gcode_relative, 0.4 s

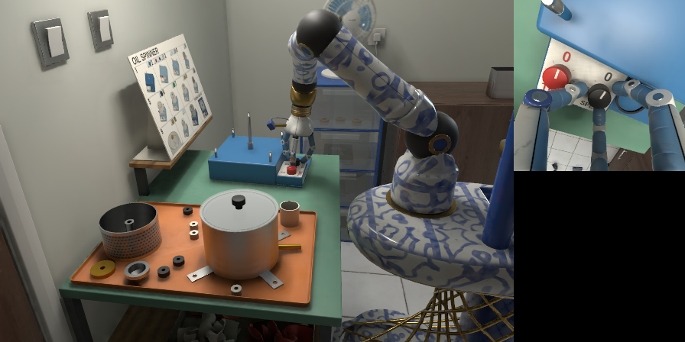R 388 -260 60, 10 3 -99, -14 -99 -4, 36, tips 0 -26 147, 23 13 146, -22 12 146. Base. Camera 280 899 594, 18 -88 -44, -98 -18 -4

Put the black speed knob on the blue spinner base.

G91 G1 X-0.5 Y-0.1 Z-0.7 A-1.2 B4.9 C-17.8 S28.7
M100 (thumb) 0.0 5.4 0.0
M100 (index) -5.1 -2.5 -0.1
M100 (middle) 3.7 -1.7 0.0
